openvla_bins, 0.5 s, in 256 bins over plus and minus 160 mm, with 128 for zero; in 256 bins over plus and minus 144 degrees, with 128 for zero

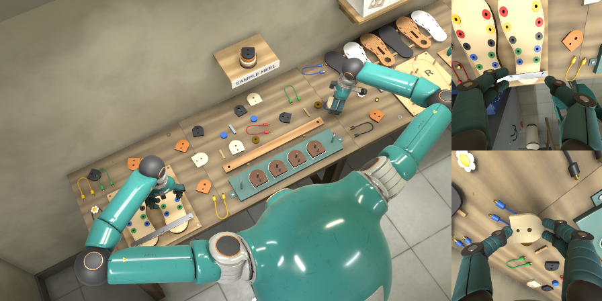R 411 -180 1679, -3 38 93, -21 90 -37, 47, tips 0 -32 145, 12 33 146, -12 33 146. L -190 157 1437, 6 46 88, 95 -29 9, 59, tips 0 39 146, 12 -37 147, -12 -38 147. Base. Camera 1475, -6 -47 -88

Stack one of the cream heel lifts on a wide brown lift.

80 170 91 126 141 157 67 128 128 128 128 128 128 128 128 128 128 128 128 128 128 128 119 128 128 128 128 128 128 128 128 128 128 128 128
